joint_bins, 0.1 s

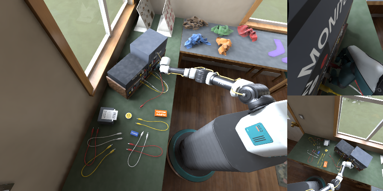R joints 12 55 49 33 -61 125, 326 -779 47, 56 -7 -83, -68 -62 -40, 13, tips 17 27 107, 17 66 108, 6 45 69, -10 41 61, -21 40 56. Torso joints 366. Base. Camera 638 12 1054, -13 -46 -88, -98 21 3

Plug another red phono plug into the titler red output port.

128 128 128 128 128 128 32 128 128 128 128 128 128 128 128 128 128 128 128 128 128 129 128 128 128 128
